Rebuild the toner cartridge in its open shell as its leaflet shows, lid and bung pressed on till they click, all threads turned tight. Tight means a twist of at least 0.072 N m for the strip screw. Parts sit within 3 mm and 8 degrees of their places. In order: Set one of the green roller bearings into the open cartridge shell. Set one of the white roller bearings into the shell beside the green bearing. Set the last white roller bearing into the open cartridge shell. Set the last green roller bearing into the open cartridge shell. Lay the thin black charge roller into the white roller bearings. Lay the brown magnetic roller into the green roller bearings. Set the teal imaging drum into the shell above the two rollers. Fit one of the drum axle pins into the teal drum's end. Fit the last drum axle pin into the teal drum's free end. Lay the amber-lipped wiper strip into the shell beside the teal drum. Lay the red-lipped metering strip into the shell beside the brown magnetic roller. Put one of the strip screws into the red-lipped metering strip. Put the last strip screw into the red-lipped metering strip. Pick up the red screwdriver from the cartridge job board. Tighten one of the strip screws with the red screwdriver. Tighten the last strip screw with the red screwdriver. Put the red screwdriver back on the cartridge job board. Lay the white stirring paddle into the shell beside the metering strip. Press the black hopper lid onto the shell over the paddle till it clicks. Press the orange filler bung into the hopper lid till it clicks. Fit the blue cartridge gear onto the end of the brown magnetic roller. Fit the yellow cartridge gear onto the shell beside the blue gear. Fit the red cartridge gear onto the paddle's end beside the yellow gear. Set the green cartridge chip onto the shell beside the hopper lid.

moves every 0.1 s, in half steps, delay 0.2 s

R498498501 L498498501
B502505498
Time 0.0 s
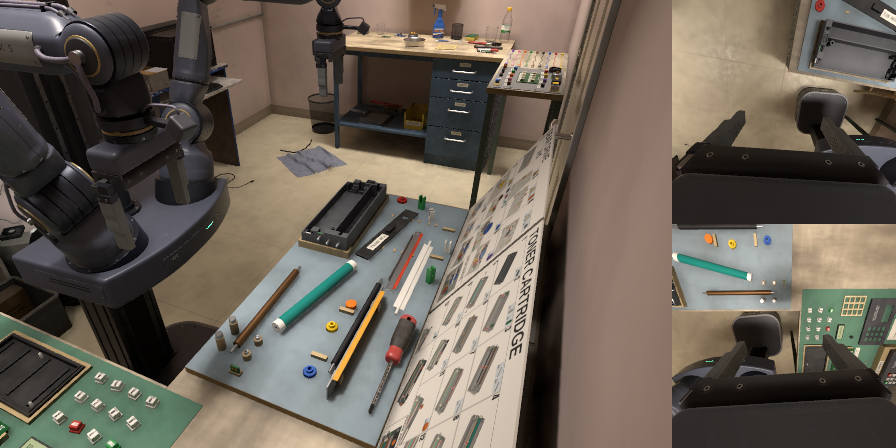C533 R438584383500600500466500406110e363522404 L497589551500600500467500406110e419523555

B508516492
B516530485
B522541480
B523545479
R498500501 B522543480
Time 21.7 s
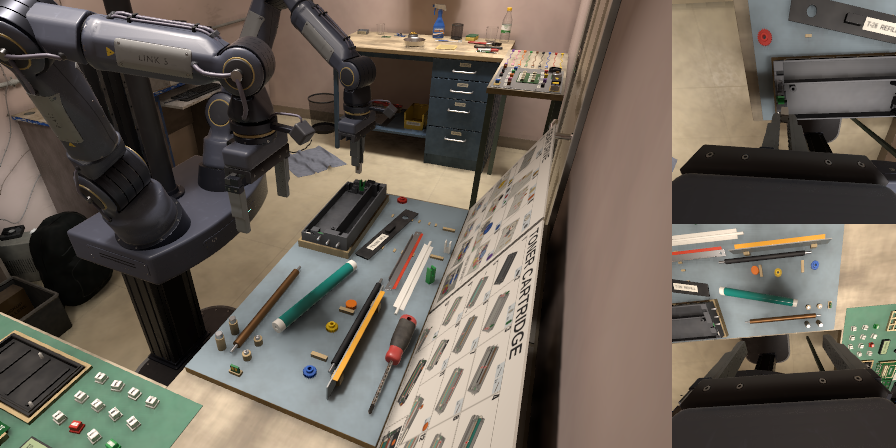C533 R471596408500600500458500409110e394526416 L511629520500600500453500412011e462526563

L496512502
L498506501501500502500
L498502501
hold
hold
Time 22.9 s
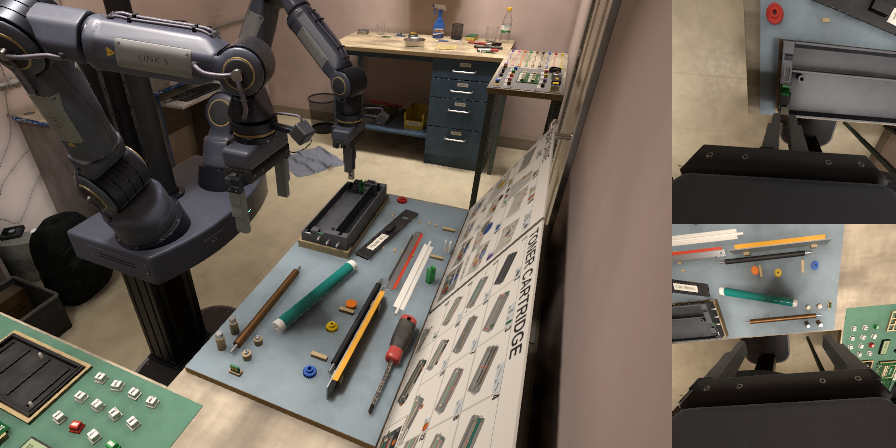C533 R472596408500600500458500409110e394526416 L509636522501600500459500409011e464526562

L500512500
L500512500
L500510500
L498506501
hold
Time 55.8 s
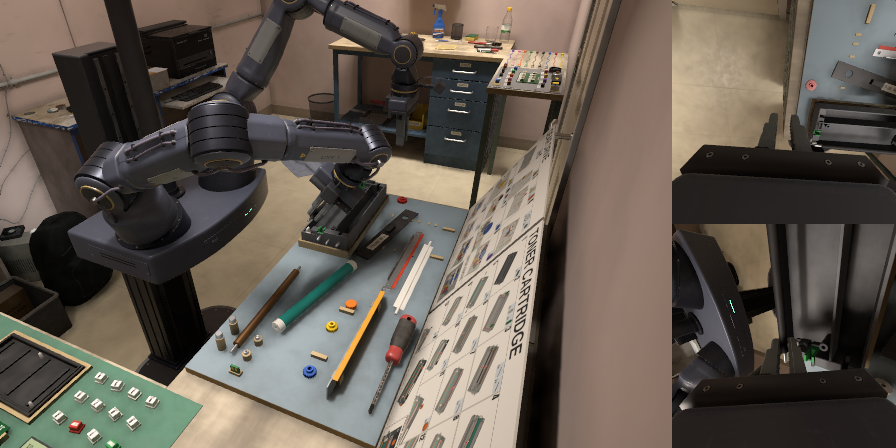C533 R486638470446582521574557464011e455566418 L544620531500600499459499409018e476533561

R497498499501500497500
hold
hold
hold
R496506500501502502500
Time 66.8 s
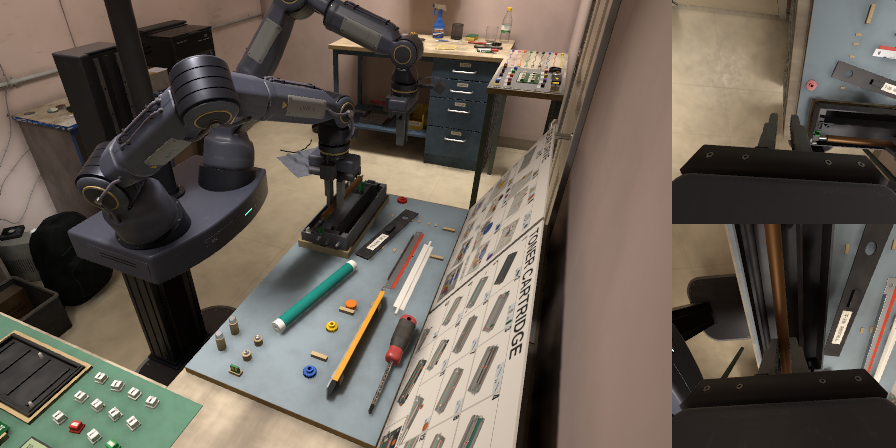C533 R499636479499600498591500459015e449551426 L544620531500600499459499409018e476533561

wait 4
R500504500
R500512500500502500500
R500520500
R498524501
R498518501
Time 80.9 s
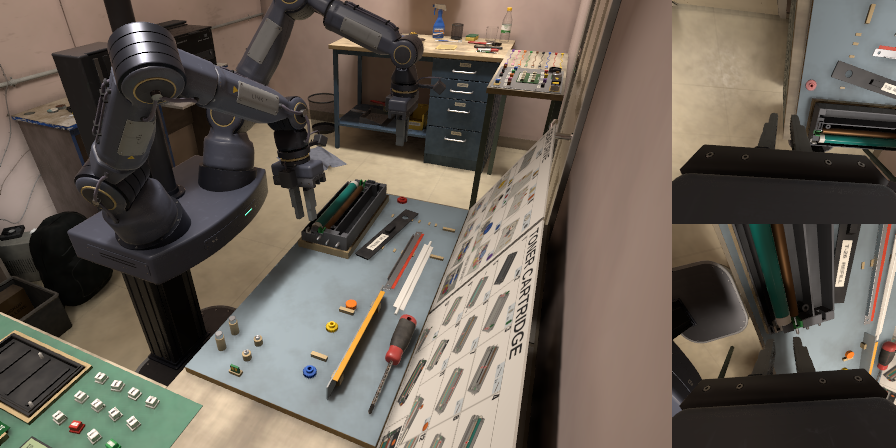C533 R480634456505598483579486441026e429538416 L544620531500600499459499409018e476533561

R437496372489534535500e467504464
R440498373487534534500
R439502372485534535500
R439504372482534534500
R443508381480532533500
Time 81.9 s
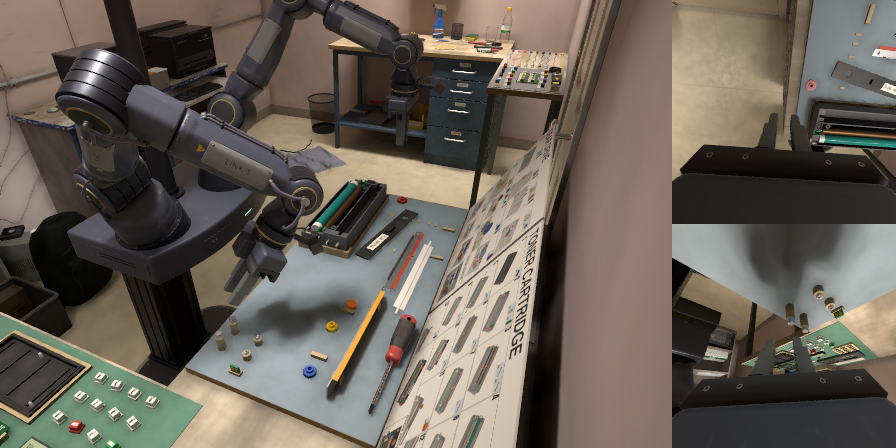C533 R452636397440577477537501407026e424545401 L543620531500600499459500409018e476533561

R497512497498500501500
R497506499
hold
hold
hold
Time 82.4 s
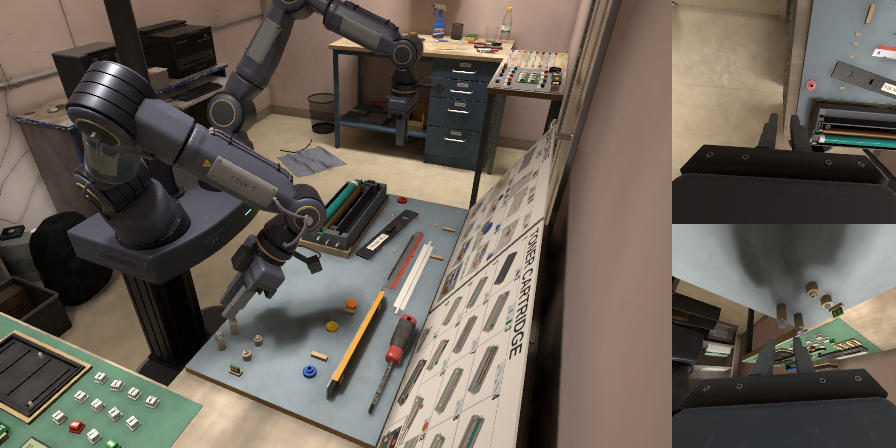C533 R451639396438575476536500407026e426547401 L543620531500600499459500409018e476533561

hold
hold
hold
hold
R499500503
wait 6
R500506500
R500514500
R500520500498502501500
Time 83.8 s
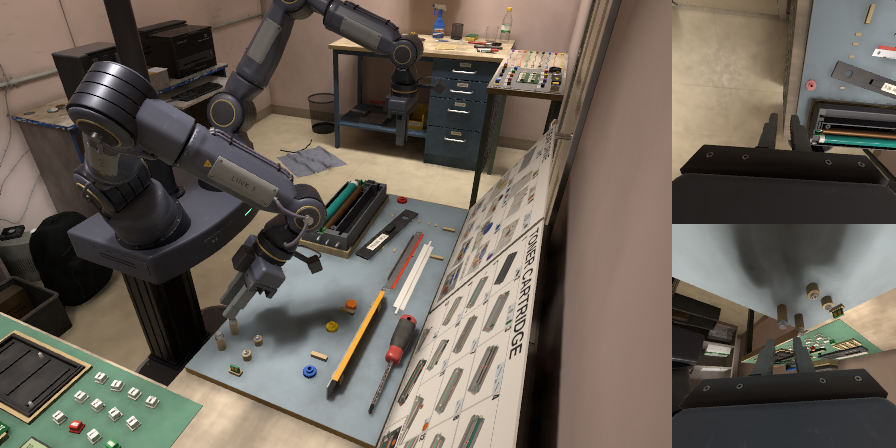C533 R451640396438575476536500407026e426548400 L543620531500600499459499409018e476533561

R498522501
R498518501500500500500
R498512501
hold
hold
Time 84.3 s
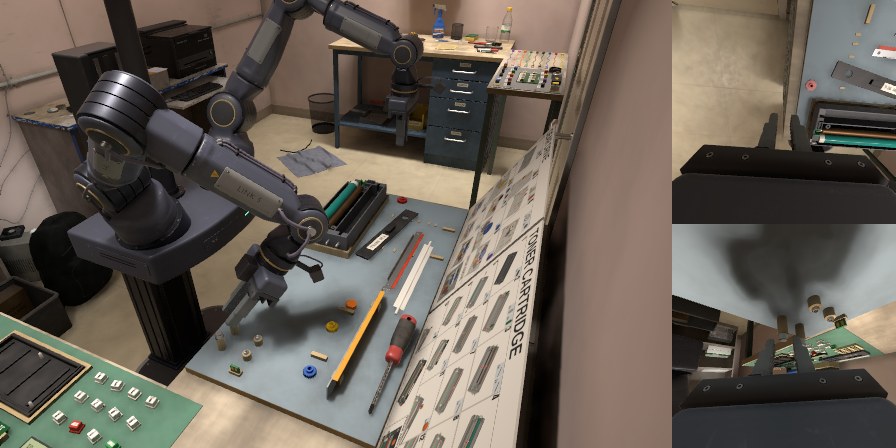C533 R451645396437574476535500406026e429551400 L543620531500600499459499409018e476533561

R497500499500500500474
hold
hold
R498498501
hold
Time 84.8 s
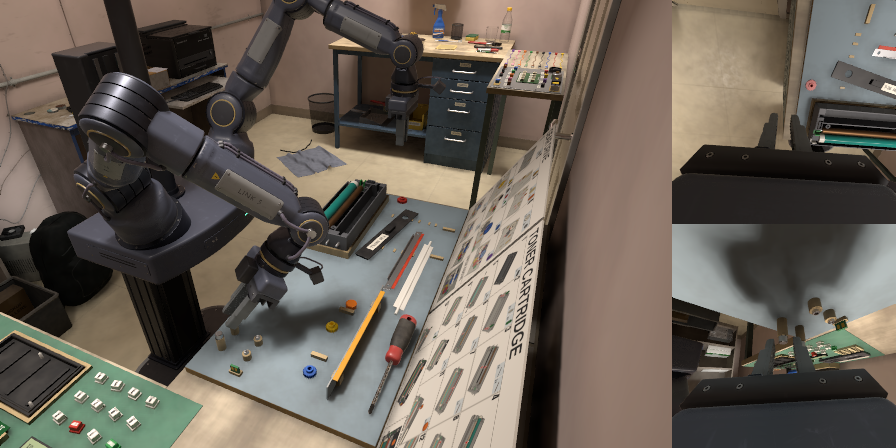C533 R451645396437574476535500406020e429551400 L543620531500600499459500409018e476533561

hold
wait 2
R498492501
R498484501
R498468501
R500450504502500499500
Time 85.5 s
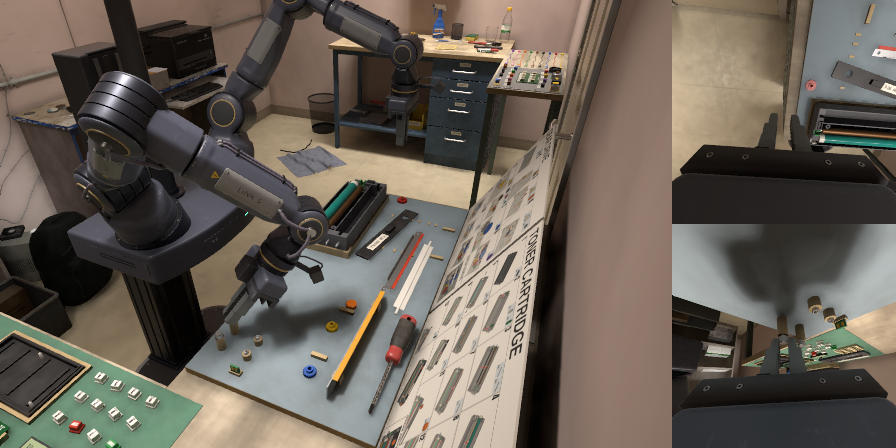C533 R451644396437574476535500406011e428550400 L543620531500600499459499409018e476533561

R507430516512498493500
R517424534524494485500
R533444564547488473500
R547474593566482460500e447486484
R558492608575480452500
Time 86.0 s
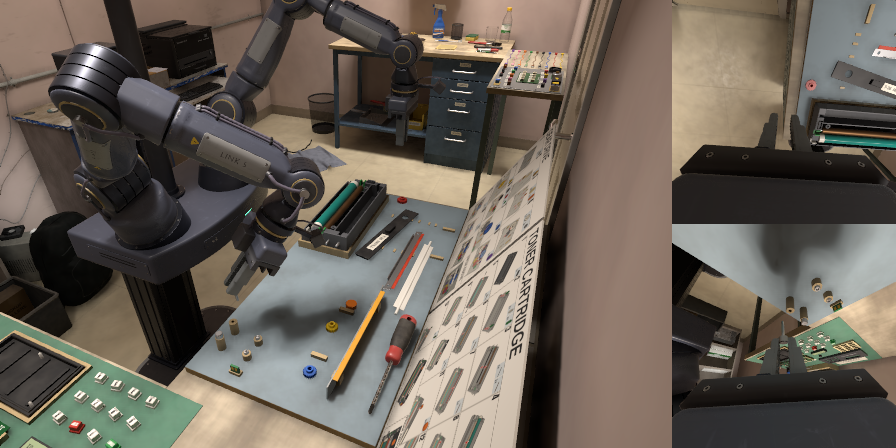C533 R455628404447584489540513409011e418541403 L543620531500600499459499409018e476533561

R561500613573478448500
R563506614570478441500
R563510614567478438500
R558514608563480435500e479556442
R554520598559482435500
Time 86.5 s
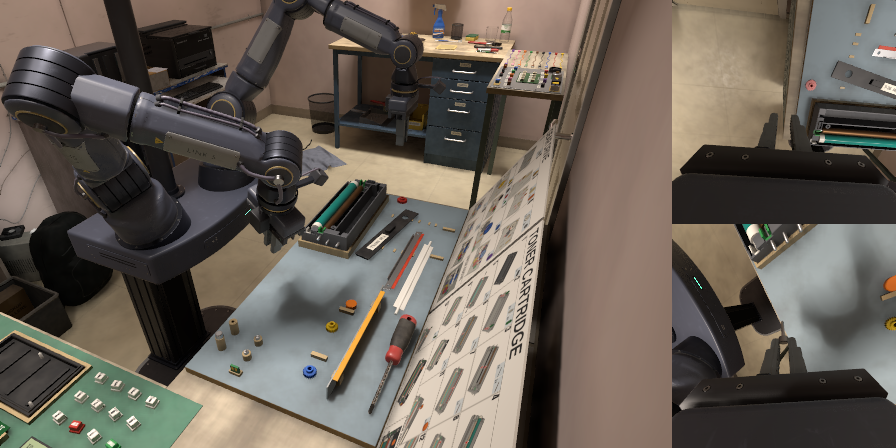C533 R472628433490591541571535439011e407543395 L543620531500600499459499409018e476533561

R543522577549486443500
R530524553537492455500
R514522527519498474500
R505520511508500488500
R500514504
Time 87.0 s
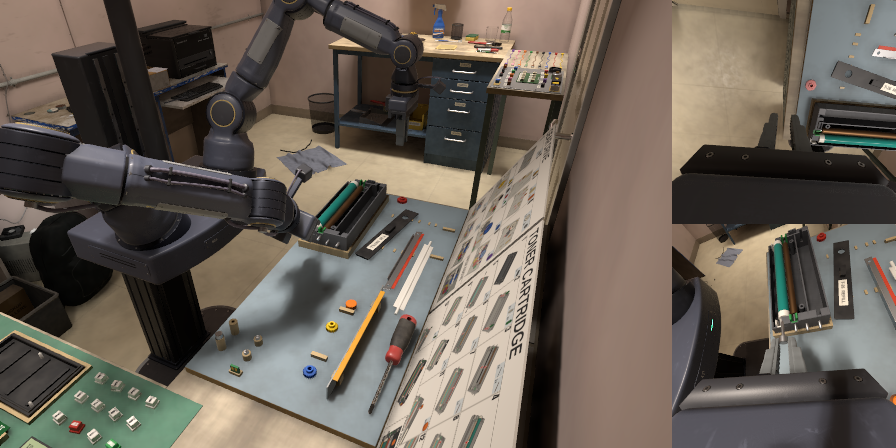C533 R483634450520567572589518458011e405562380 L543620531500600499459500409018e476533561

R498510501
hold
hold
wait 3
R497508503
R495520504
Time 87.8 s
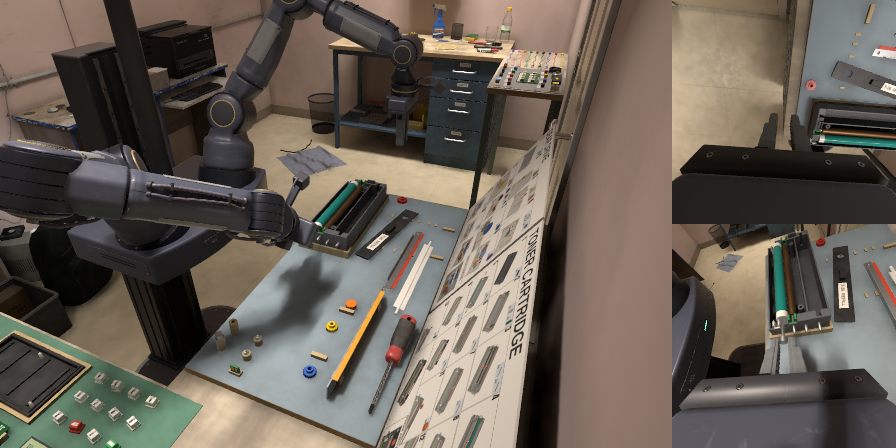C533 R483636451521566572589517459011e405564379 L543620531500600499459500409018e476533561

R492534508501498502500
R491540508
R495530509
R498518510
R500508509
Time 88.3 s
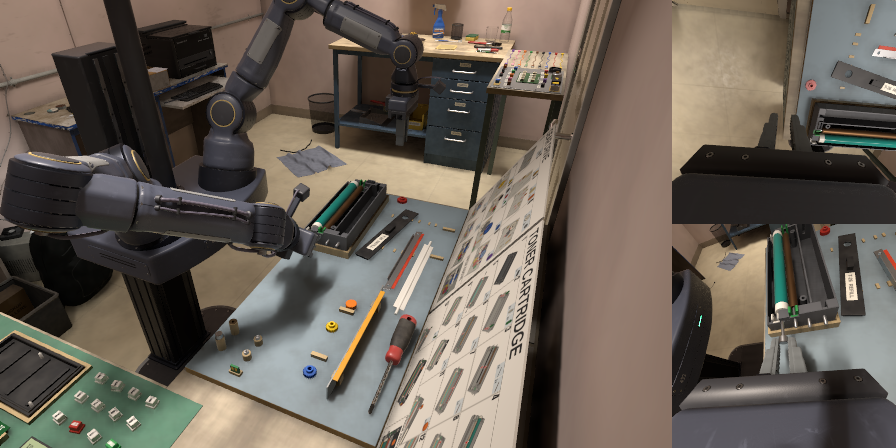C533 R482644452520566573590518459011e408569378 L543620531500600499459500409018e476533561

R501500506
R501498506
R501498508
R501500508
hold
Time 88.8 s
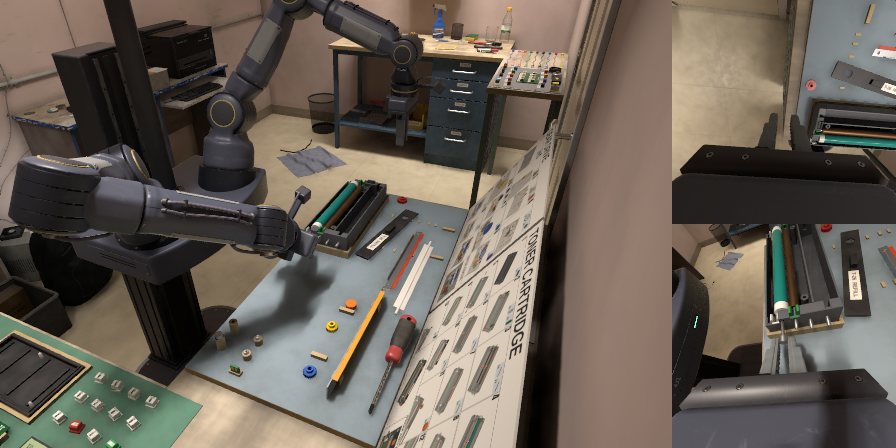C533 R482645454520566572590518459011e410569378 L543620531500600499459500409018e476533561

R499498503
hold
hold
hold
R501498506
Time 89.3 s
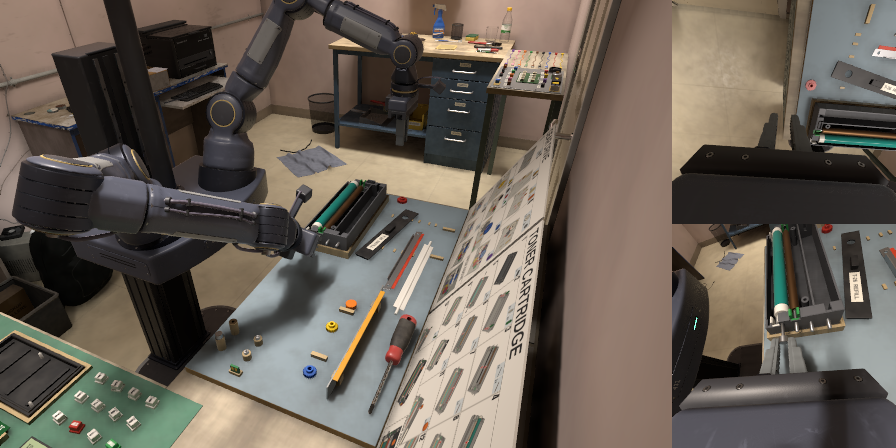C533 R483645455520566572590518459011e411569378 L543620531500600499459500409018e476533561

R504498514
R505500517
R505500515
R503498512
R501498506
hold
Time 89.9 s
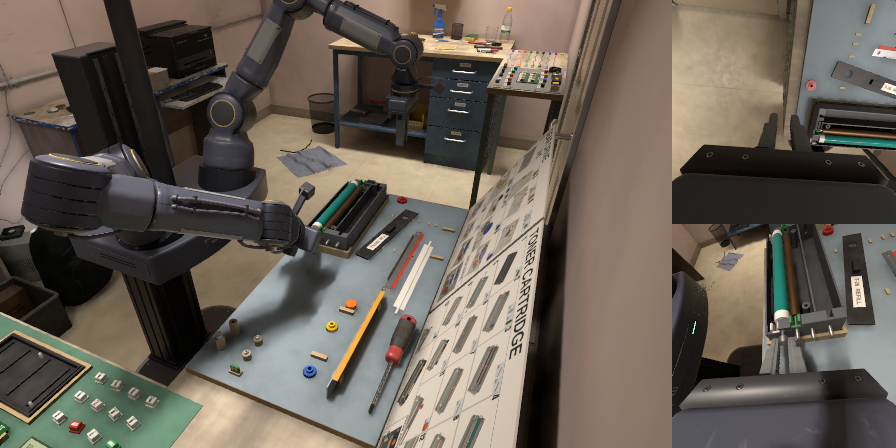C533 R484645458520566572590518459011e414569380 L543620531500600499459500409018e476533561

hold
R501500506
R503500512
R503498512
R501498508
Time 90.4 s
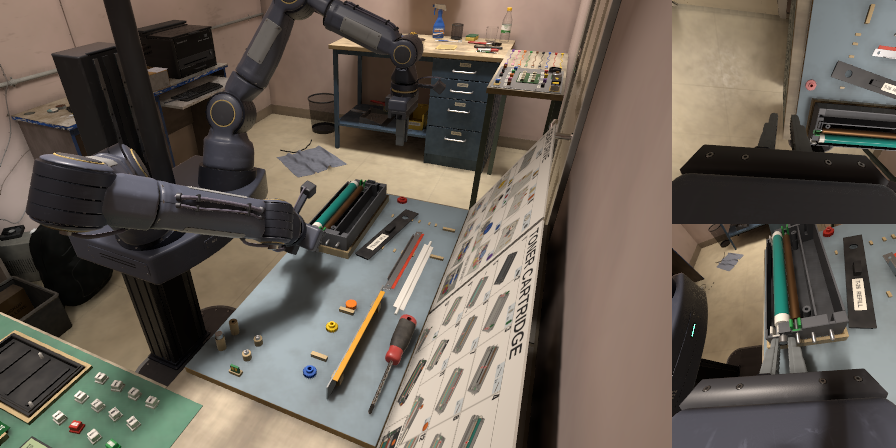C533 R485645460520566572590518459011e415569380 L543620531500600499459500409018e476533561

hold
R501498506
hold
hold
R500498504500500500510
R498498501500500500504
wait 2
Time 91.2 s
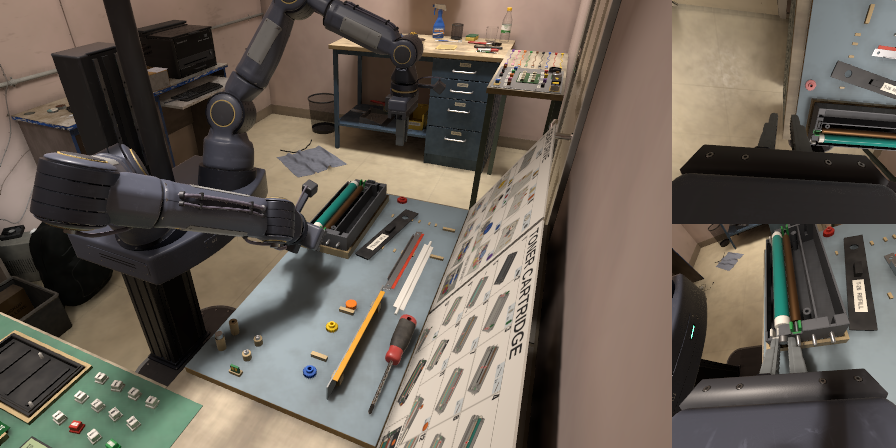C533 R485645460519566572590518459011e415569380 L543620531500600499459500409018e476533561

hold
hold
hold
hold
R497496497
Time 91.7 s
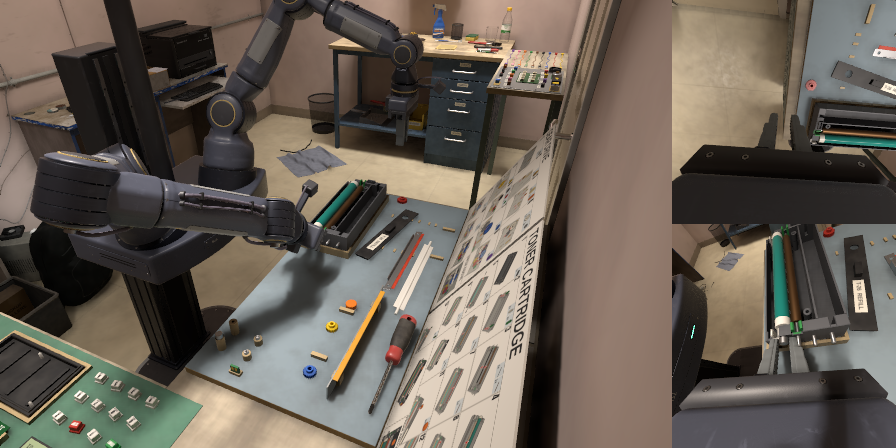C533 R485645460519566572590518459015e416569380 L543620531500600499459500409018e476533561

R496490491
R492478477
R485468461499502503500
R467460436496514515500
R453454414492528532500
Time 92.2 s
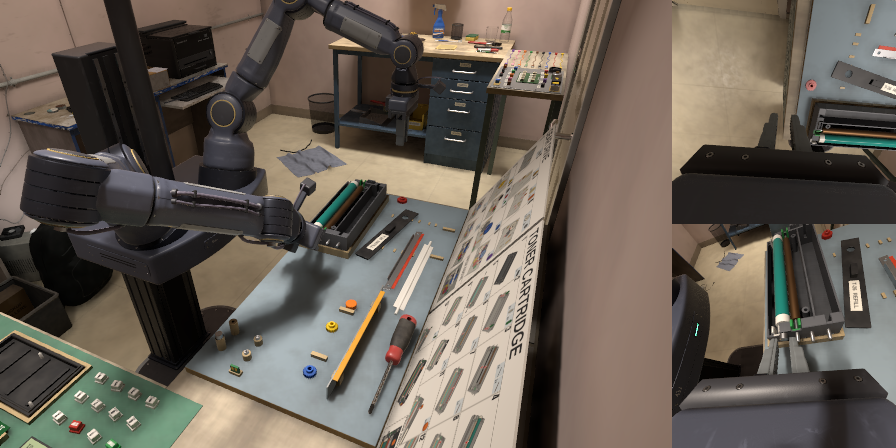C533 R484641455520567572589518459015e410566380 L543620531500600499459499409018e476533561

R440458398488540542500
R433466387486546548500
R430474386487548545500
R431476382486550543500
R429480383485552541500
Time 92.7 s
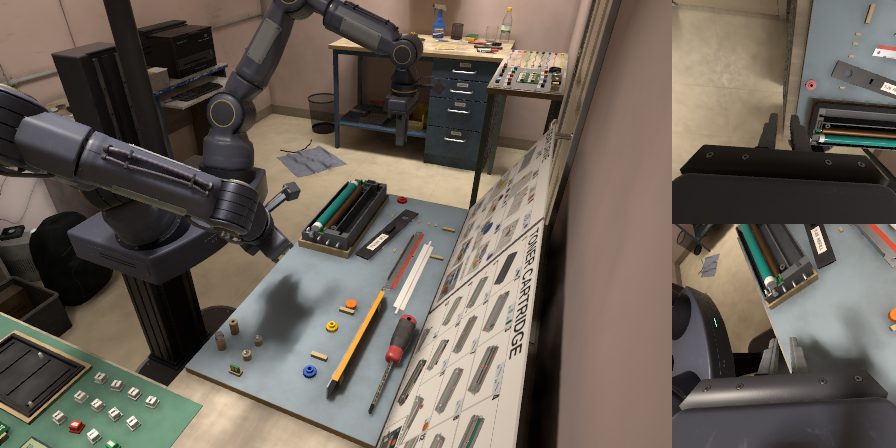C533 R468631428517580558558540429015e391545390 L543620531500600499459499409018e476533561

R429482383484552538500
R429484383484552533500e470470537
R428484381484552533500e475478528
R425486380482552530500e483482525
R427486384483552527500e487486519
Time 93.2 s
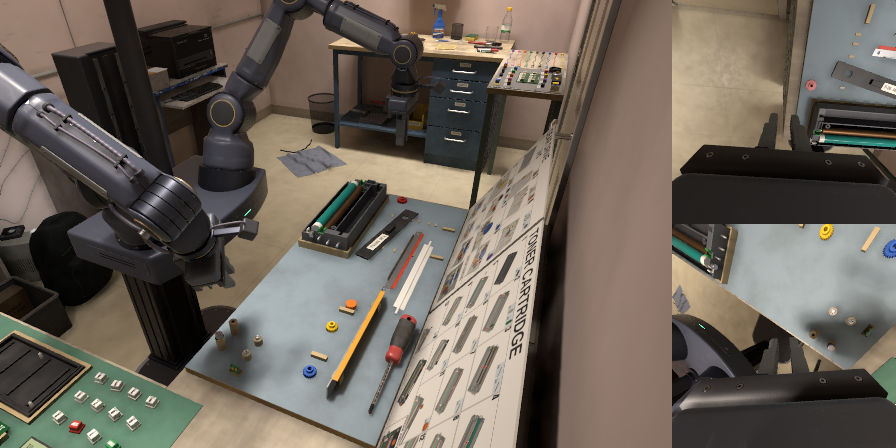C533 R447626393511592538498538408015e381534403 L543619531500600499459500409018e476533561

R427486384482552523500e490492511
R430486385481552521500
R430486385482550519500
R427484384483548516500
R427484384482546514500
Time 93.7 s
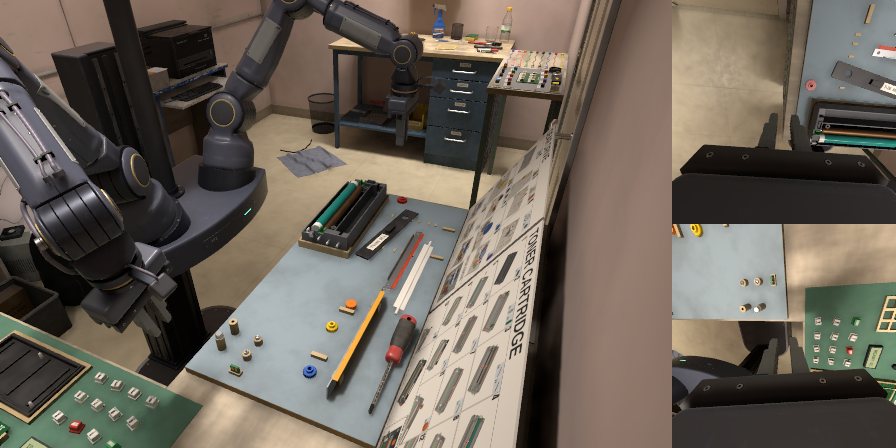C533 R429623365506598521452521415015e378532406 L543620531500600499459500409018e476533561

R430484386482546510500
R433484392484542507500
R437484401485536506500
R449486420487528506500
R461488436491522504500e497522477
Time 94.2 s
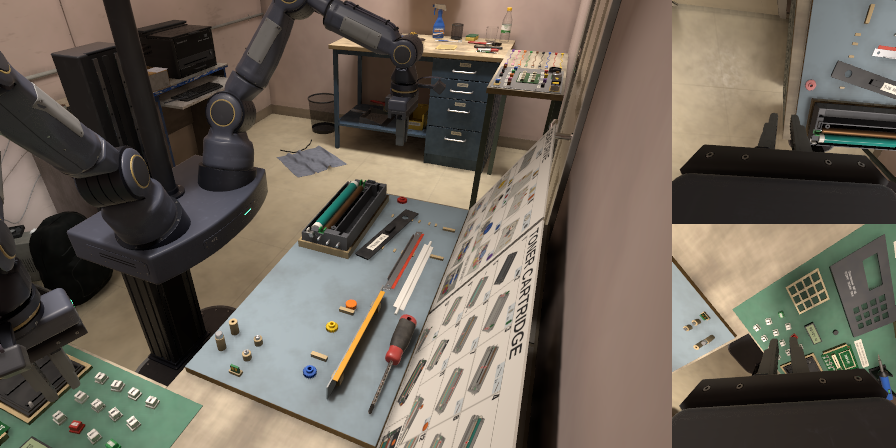C533 R409618333501600504419503441015e378536400 L543619531500600499459500409018e476533561

R476490460495514502500
R484494479496506502500 L497498499500500500508
R493494490 L490500487499506498500
L478504470499514498500
L458506440498526495500
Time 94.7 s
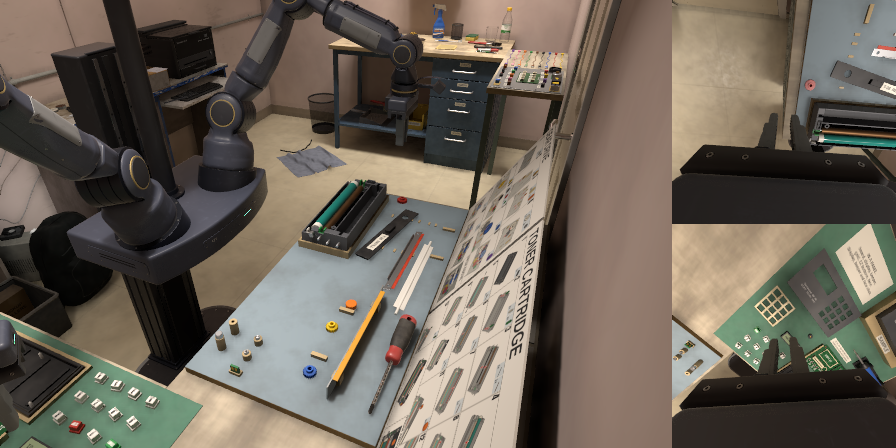C533 R404617325500600500414500448015e378539396 L543620530501600499458500409018e475533561

L442506412498538490500
L431506397499548487500
R499498503500502500500 L426508386499554487500
L426508386499556487500
L425506384500558485500
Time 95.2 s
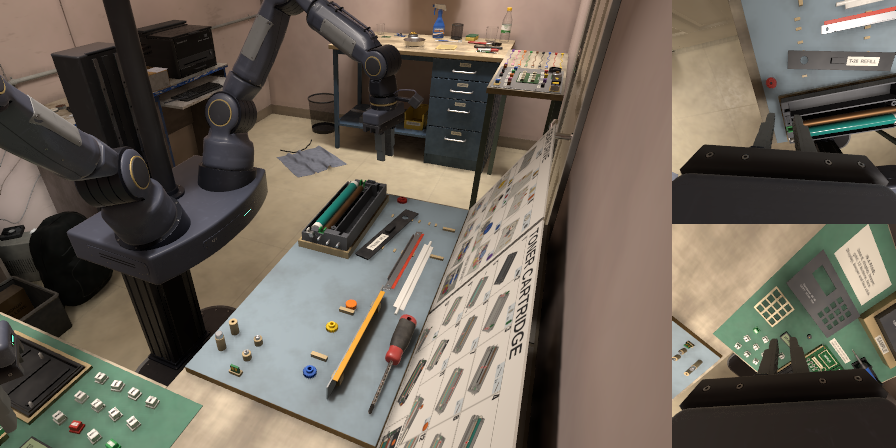C533 R404617325499600500414500449015e378539396 L525622503510599496424505435026e471529557

L423504385502560484500
L423504385504562483500
L426506386505564482500
L424506383506566480500
L425504384510566478500
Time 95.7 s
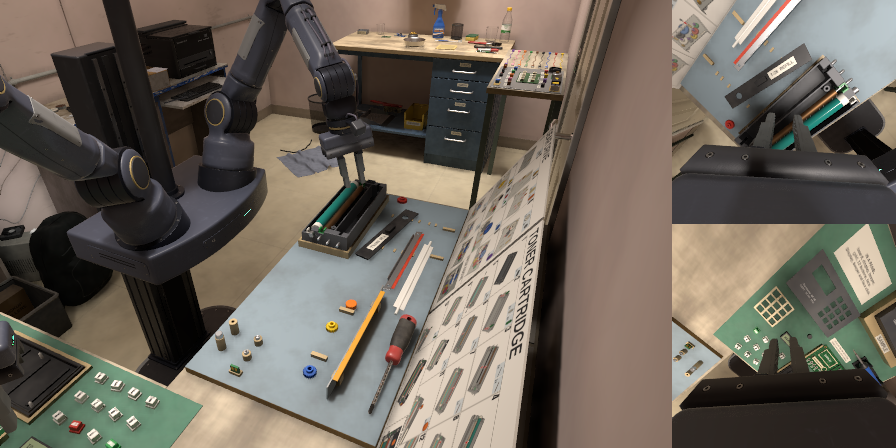C533 R404617325499600500414500449015e378539396 L507624475520598491403518481026e471528545

L423504385512568477500
L425504384513568475500e502520405
R499498503 L425504384515568474500
L425506384517570473500
L427508388520568471500
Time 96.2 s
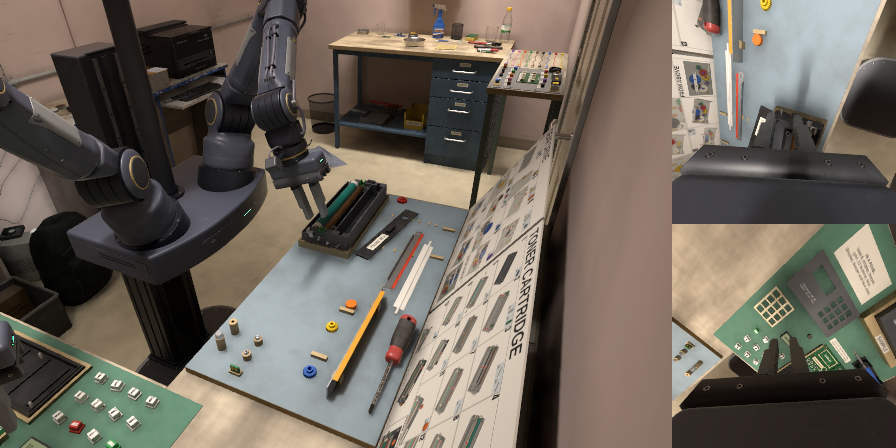C533 R404617325499600500414500449015e378539396 L486625443534593485418537544026e471533520

L426508386524570470500
L426508386526570469500
L426512386529572466500
L426516386534574463500
L432522395538572462500
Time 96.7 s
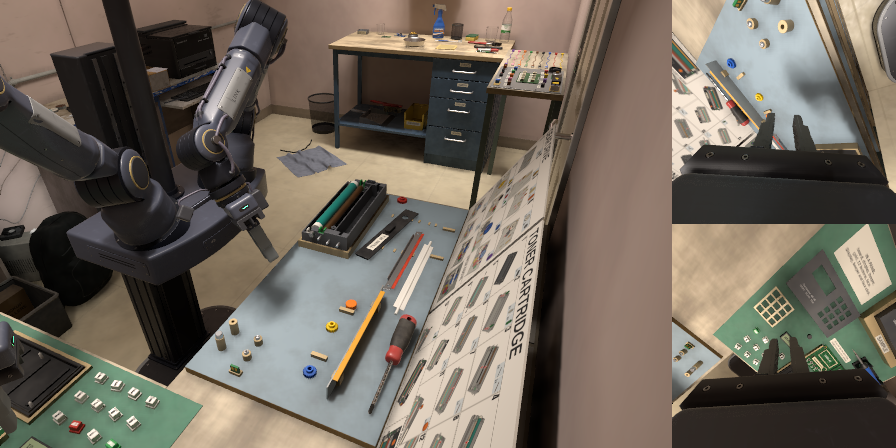C533 R404617325499600500414500449015e378539396 L466628411548585479476536590026e459544491

L437526401538572462500
L454528424531558467500
L469528448525544473500
L483524472515524485500
L493518490504510494500
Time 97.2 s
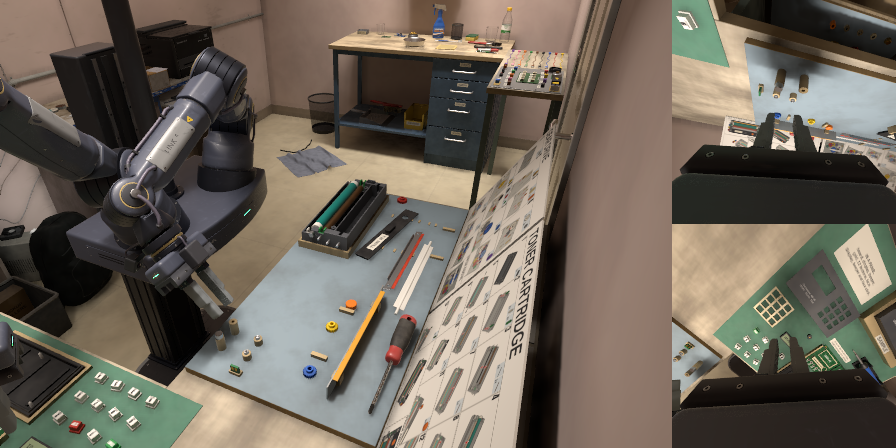C533 R404617325499600500414500449015e378539397 L451635388560575474537503593026e442561471

L497512499
L499506503
hold
hold
hold
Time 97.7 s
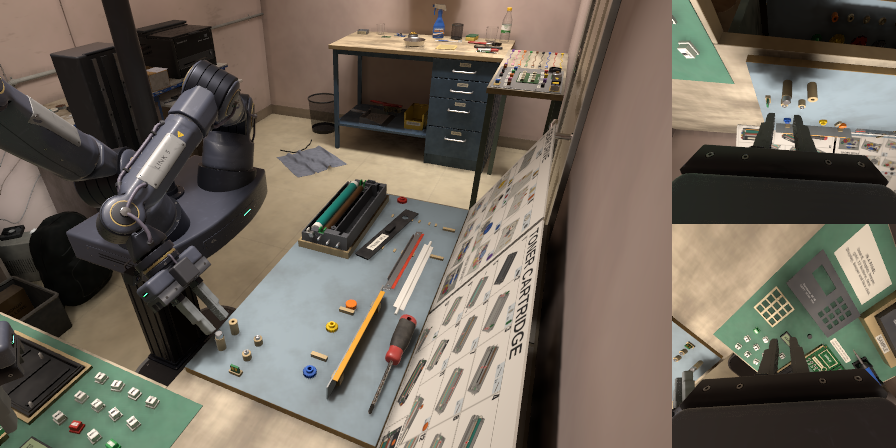C533 R404617325499600500414500449015e378539397 L450639386561574472542500591026e440563470

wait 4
R500498504 L501500506e508506499
hold
R500496504
L499496503
hold
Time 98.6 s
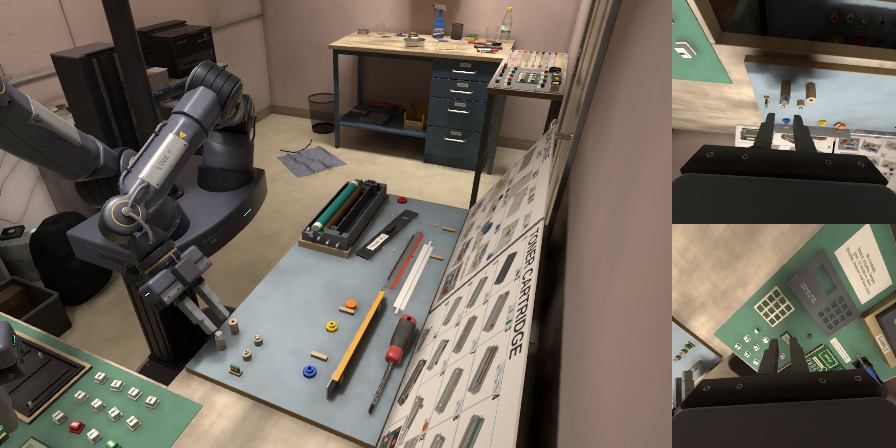C533 R405617325499600500414500449015e378539397 L450639387561574472541500591026e441564470

hold
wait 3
L499506503
L499514503
L499522503
L501524502
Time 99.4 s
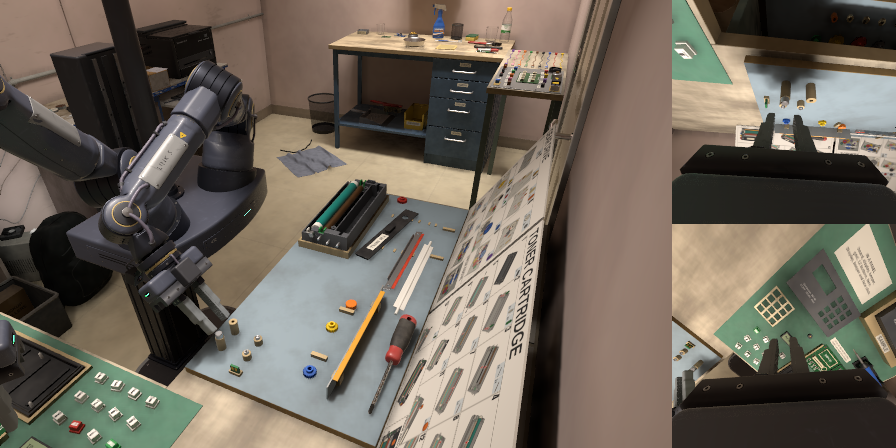C533 R405617325499600500414500449015e378539397 L450640387561574472541500591026e441564470

L501520502500498500500
L499514503
hold
hold
L499498503500500500474
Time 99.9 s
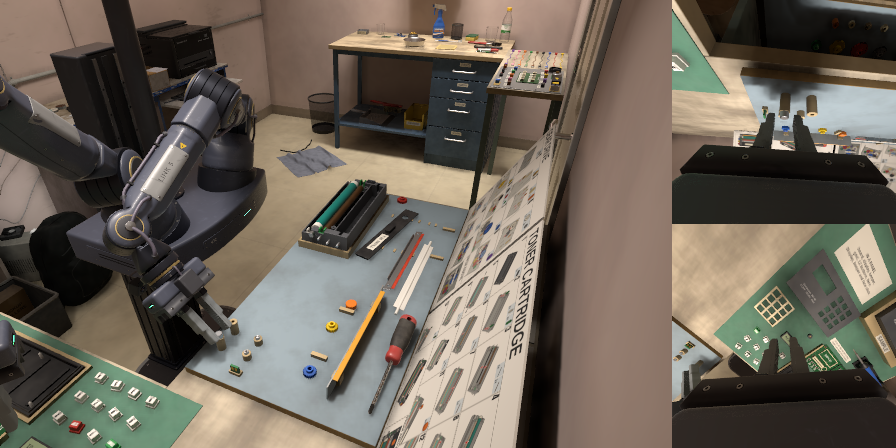C533 R405617325499600500414500449015e378539397 L450645387561574473541500591026e441567468

hold
hold
hold
hold
hold
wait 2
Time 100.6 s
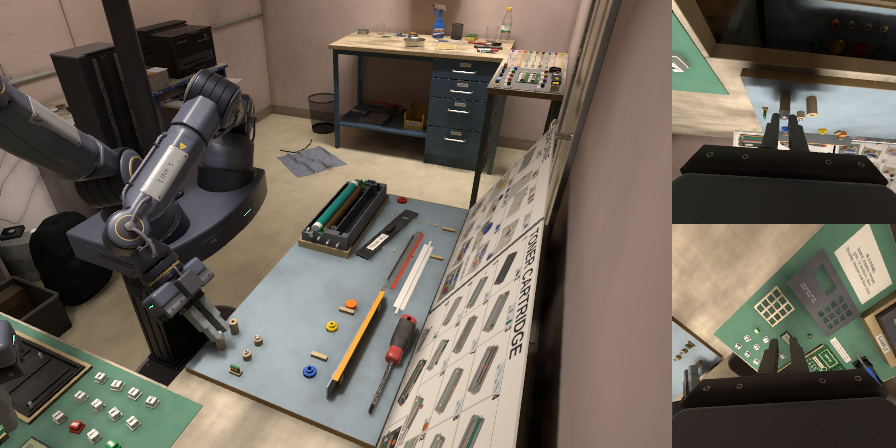C533 R405617325499600500414500449015e378539397 L450645387561574473541500591012e441567468

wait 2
L499490503
L499480503
L499458503
L501438508498500501500
L513430536491496508500
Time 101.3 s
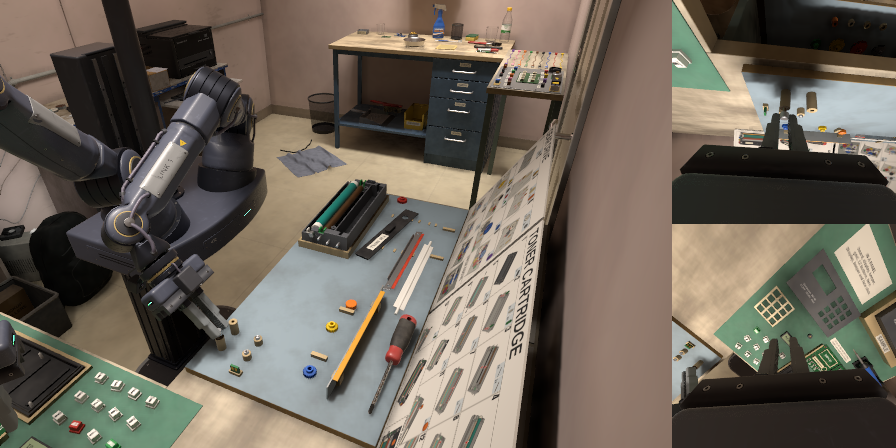C533 R405617325499600500414500449015e378539397 L450641387561574473541500591011e441565469

L529432566484488518500
L545452596475482528500e583412590
L551476615471478534500e592420610
L555490624472476536500
L553494625475476537500
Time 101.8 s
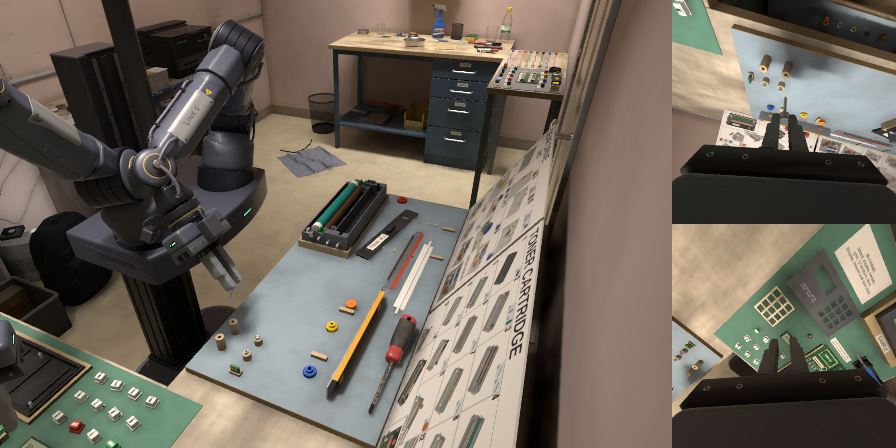C533 R405616325499600500414500449015e378539397 L459627406550580466528523593011e457544490

L555496629476476539500
L555498631478476538500
L557498630479476537500
L555500624479476537500
L556500626482476539500
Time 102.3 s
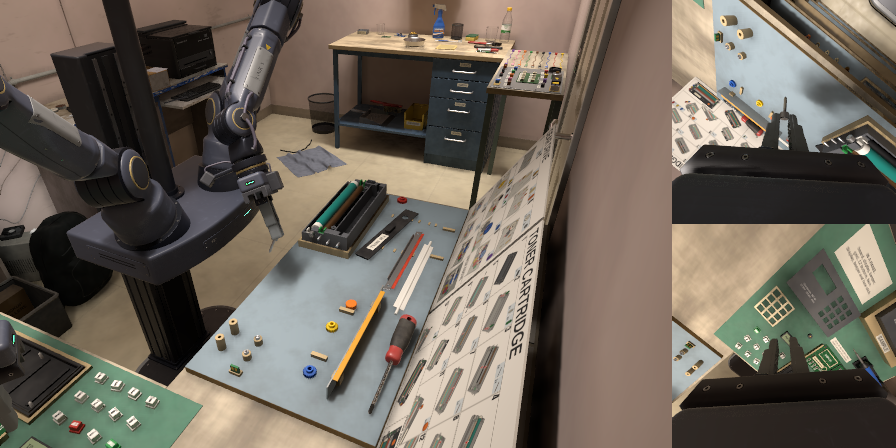C533 R405616325500600500414500449015e378539397 L475626439530585456496547588011e471531527

L552500623484478538500
L548502610486480532500e490502616
L543502597489482529500e485506596
L540502592489484529500e487514589
L541504593490484531500e487518584
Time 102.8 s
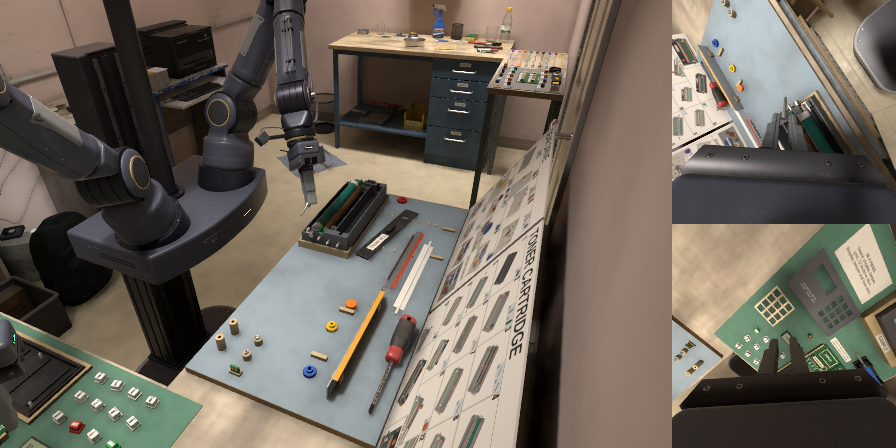C533 R404617325500600500414500449015e378539396 L489626471510584448460552576011e470529561

L543504599490482533500e482518573
L546504604491482534500e479516562
L551506615491480539500e484520557
L554508623491478543500
L556510626492476545500
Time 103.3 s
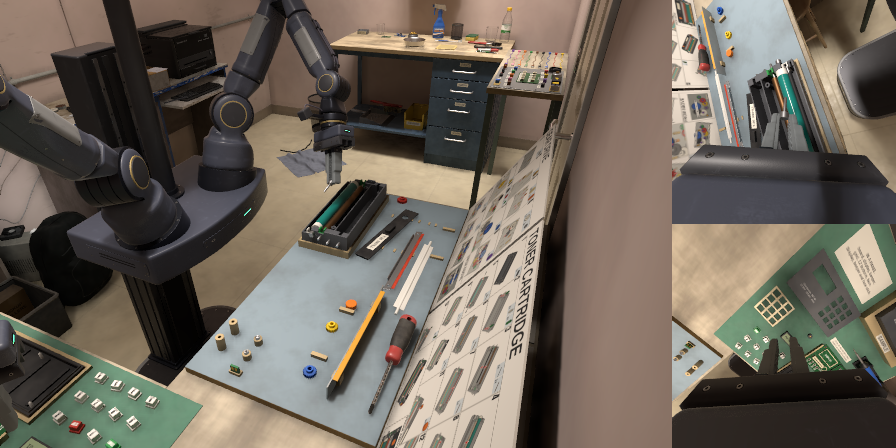C533 R404617325500600500414500449015e378539396 L501628496495581441435542564011e465534580

L552514623493478549500
L550518618496478550500
L541520598498480545500
L529520577499484538500
L516518547499490527500
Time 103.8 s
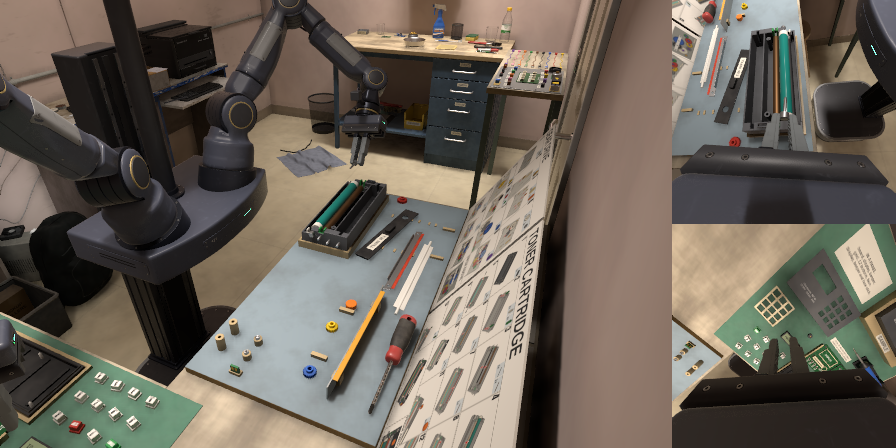C533 R405616325499600500414500449015e378539396 L515631526475570434412511546011e471545592

L509520525499496513500
L502516510
L499510503
L498506501
hold
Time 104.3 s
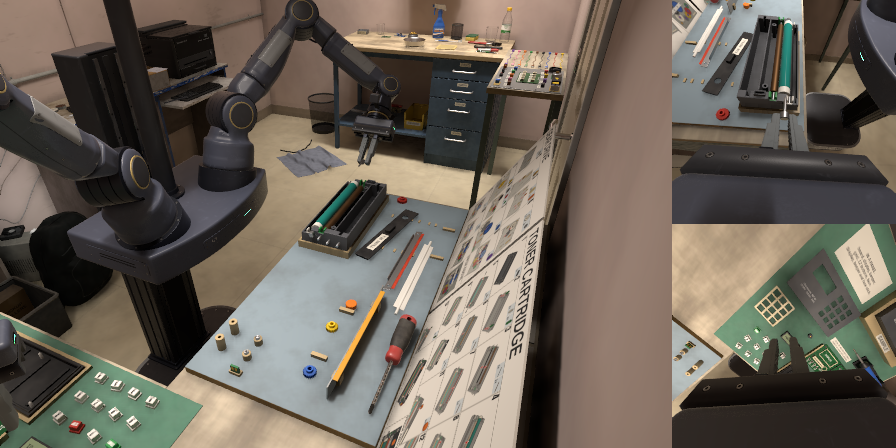C533 R405616325499600500414500449015e378539396 L518635533469567432409500542011e476551594

hold
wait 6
L497498499
hold
hold
hold
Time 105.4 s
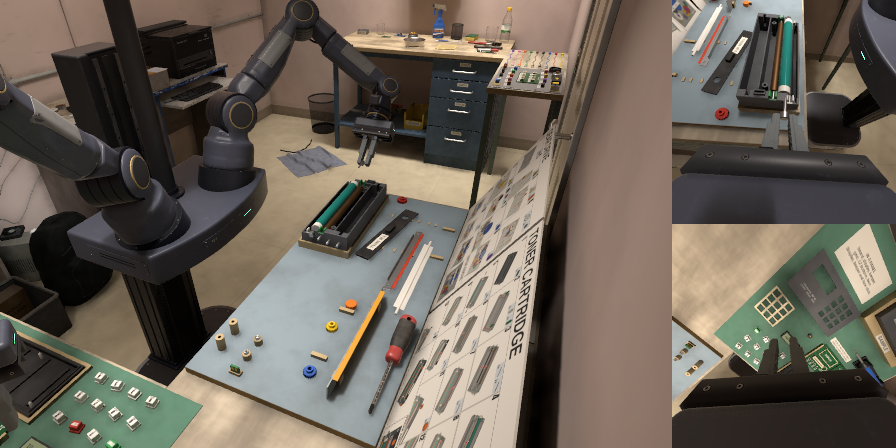C533 R405616325499600500414500449015e378539396 L518636533469567432409500542011e476551594

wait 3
L498510501
L499522498
L499534498501500502500
L499540498
L498534495500498500500
L495520493
